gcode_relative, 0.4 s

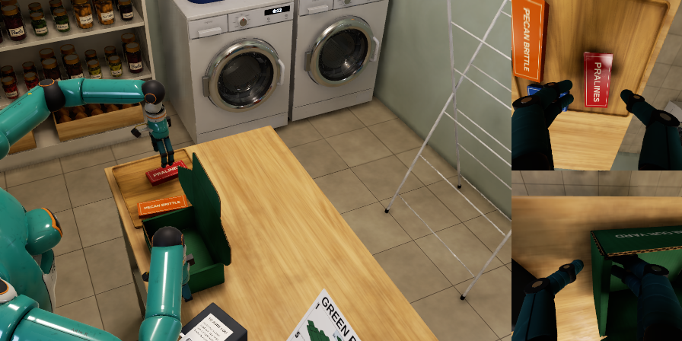R 438 -123 888, 12 18 -98, -3 98 17, 37, tips 0 -28 145, 12 27 146, -12 26 146. L 531 353 946, 0 0 -100, -10 100 0, 70, tips 0 44 146, 12 -43 147, -12 -42 147. Base. Camera 249 -999 2044, 31 69 -65, 91 -41 0

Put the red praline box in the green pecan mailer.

T1 G91 G1 X0.0 Y0.0 Z12.7 A0.0 B0.0 C0.0 S39.6
